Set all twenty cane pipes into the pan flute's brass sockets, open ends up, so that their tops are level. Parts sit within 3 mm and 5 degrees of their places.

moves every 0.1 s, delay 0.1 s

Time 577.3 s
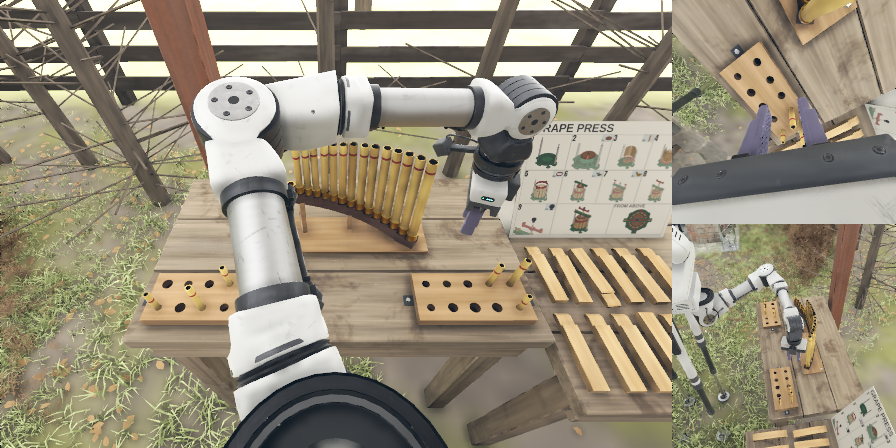C548 R561611349500600500535500594032e472549331 E500549

R532512492500506500500
R531511493500506500500
R531511492501506500500
R530511493500507499500
R529511493500507499500e525510505
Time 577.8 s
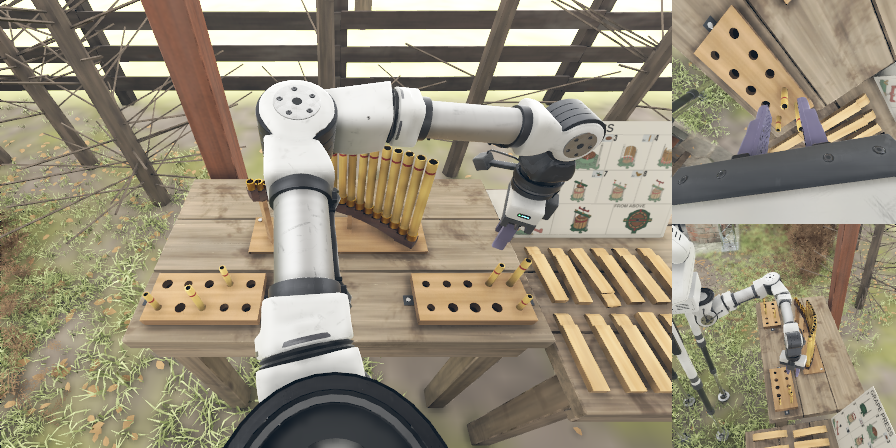C548 R579618344499600500546500589032e488551335 E500549

R527510494500506500500e526510504
R526510493500506500500e525509503
R523509494500505500500e522508502
R520507496
R514505497501502500500
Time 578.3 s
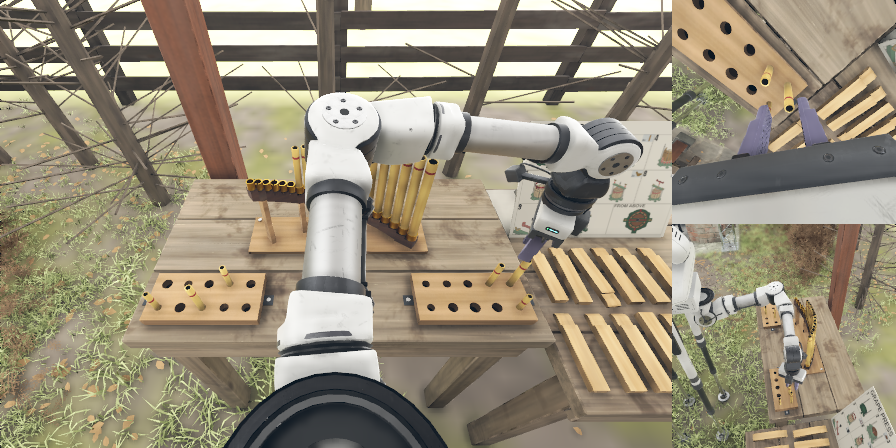C548 R591622341500600499555501584032e501556337 E500549

hold
R501500499500500499500
hold
R500500500
R500508500
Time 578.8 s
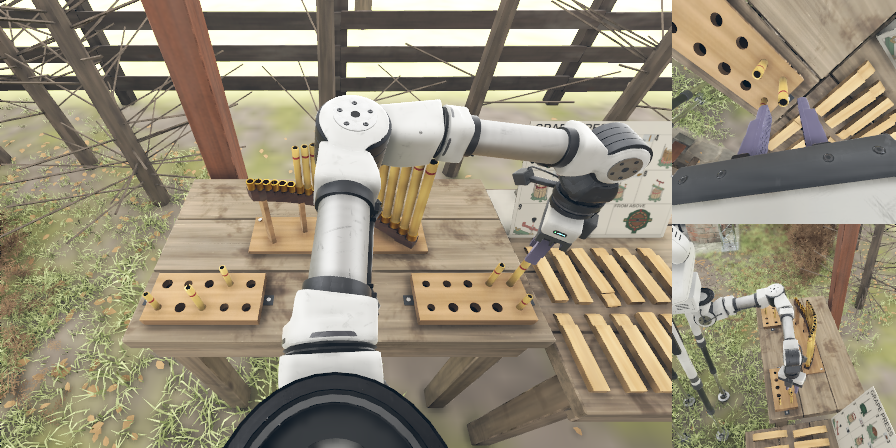C548 R595624340500600500556500583032e504557337 E500549

R499521500
R499529500
R500528500
R500520500
R500510500
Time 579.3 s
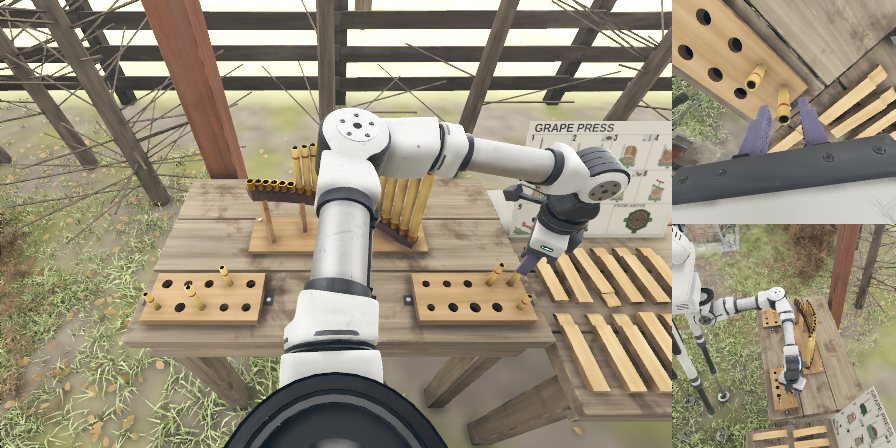C548 R595634340500600500556500583032e505561338 E500549

hold
hold
R500500500500500500468
hold
hold
hold
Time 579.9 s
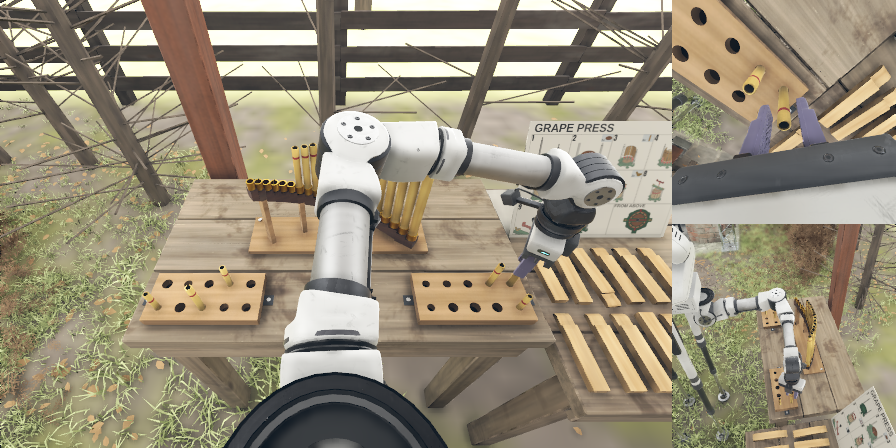C548 R595636340500600500556500583023e505563338 E500549

hold
hold
R500494500
R501483499500499500500
R497474503500496500500
R490471511500492500500
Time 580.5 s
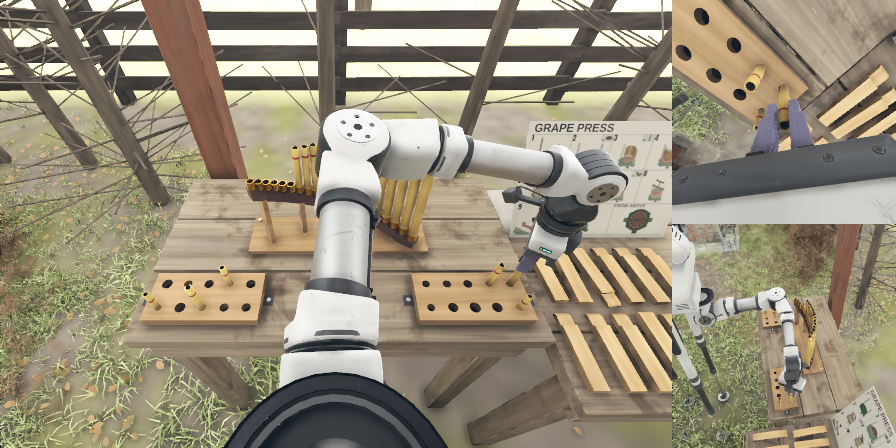C548 R595634340500600500556500583013e505561338 E500549

R480471518500490500500
R471472522500489500500
R464474520500489500500
R457476517500489501500
R451477514500490501500
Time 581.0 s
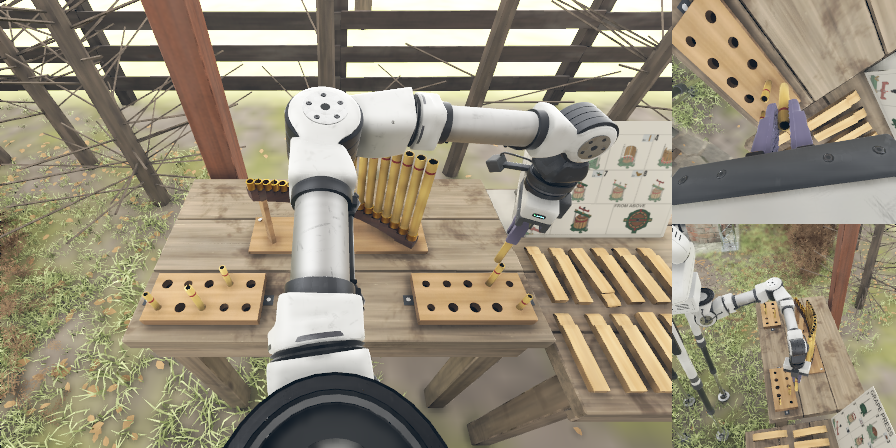C548 R584619348501600500541500591013e494553336 E500549

R447478512500490500500e452489488
R445479510499489500500e451491485
R445481509499489501500e453491482
R445482508500489501500
R445483509500489500500
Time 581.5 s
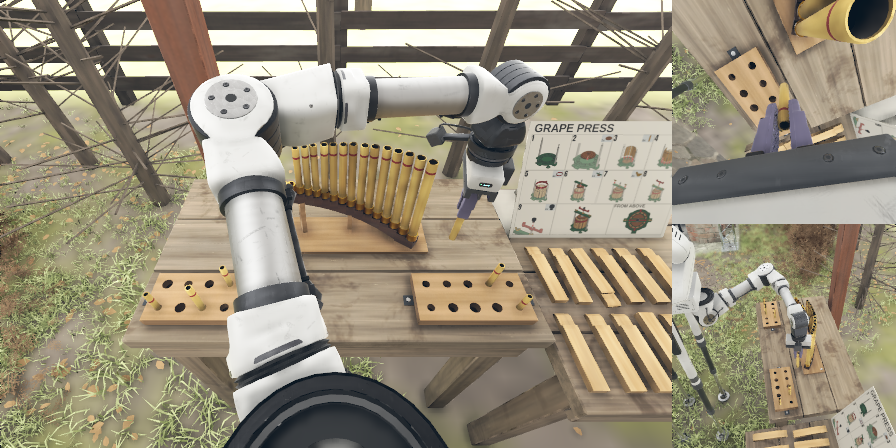C548 R557608354500600500523500597013e470547330 E500549

R444483510500489500500
R443485511500490501500
R444486512500490501500
R444486513499489500500e468499475
R444486514500489500500e470500475
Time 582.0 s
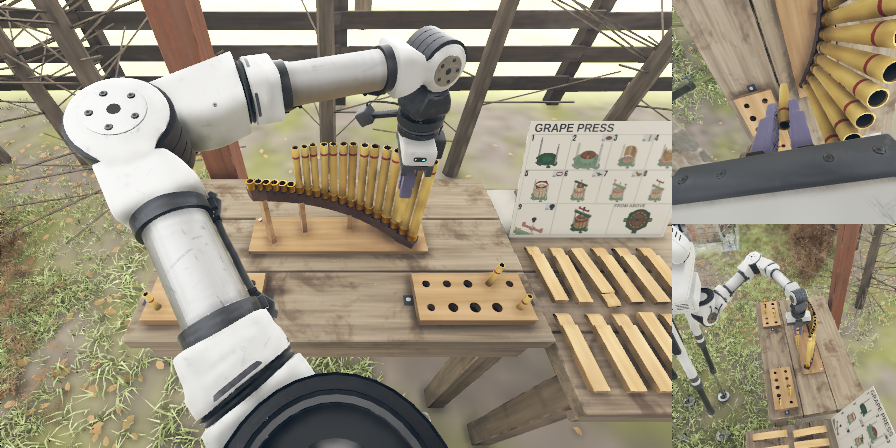C548 R528599360500600500504500600013e449543316 E500549

R444487514500489500500e473500475
R444488514500490501500
R445488515500490501500
R446489516500489500500
R448491516500489500500
